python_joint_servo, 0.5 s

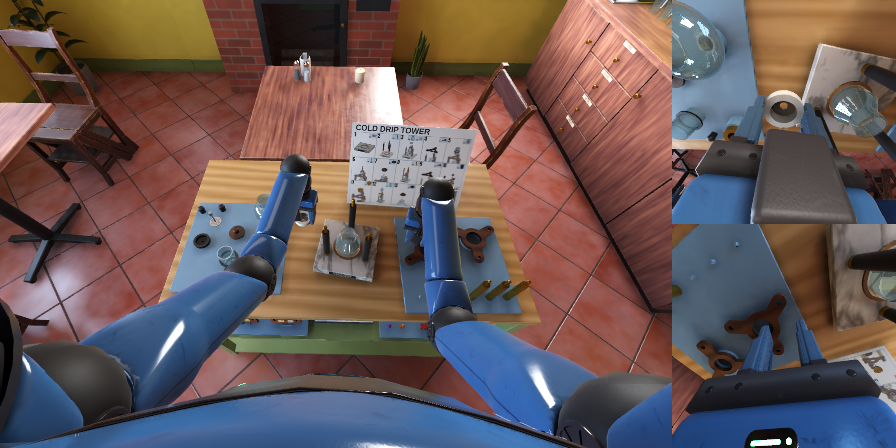R joints 0 20 82 0 -102 14, 558 -217 144, 0 0 -100, 25 97 0, 35. L joints -9 33 60 -1 -93 0, 623 136 140, 0 1 -100, -16 -99 -1, 53. Torso joints 784. Base. Head 3 57. Camera 101 4 917, 54 3 -84, 5 -100 0
right.servo_j([0.001, 0.349, 1.424, -0.001, -1.774, 0.251])
right.gripper.move(0.035)
left.servo_j([-0.151, 0.579, 1.041, -0.012, -1.620, -0.006])
left.gripper.move(0.053)
torso.move(0.784)
base.move(0.000, 0.000, 0.000)
head.move(0.051, 0.996)

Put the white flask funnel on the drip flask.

right.servo_j([0.001, 0.348, 1.426, -0.001, -1.774, 0.251])
left.servo_j([-0.344, 0.602, 1.163, -0.008, -1.766, 0.186])
left.gripper.move(0.043)
head.move(0.049, 0.996)
